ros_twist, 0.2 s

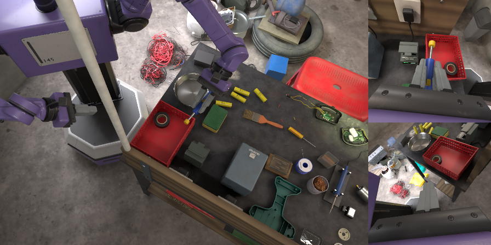R 350 51 198, -11 75 -65, 99 5 -11, 0. L 413 391 181, 44 -60 -67, -81 -59 0, 18. Camera 812 195 1086, -36 14 -92, 26 97 4

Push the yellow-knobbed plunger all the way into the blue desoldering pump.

right_twist: {linear: {x: 0.052, y: 0.145, z: -0.075}, angular: {x: -0.01, y: -0.18, z: 0.23}}
right_gripper: {position: 0.000}
left_twist: {linear: {x: -0.074, y: -0.193, z: -0.010}, angular: {x: 0.00, y: 0.02, z: -0.71}}
left_gripper: {position: 0.000}
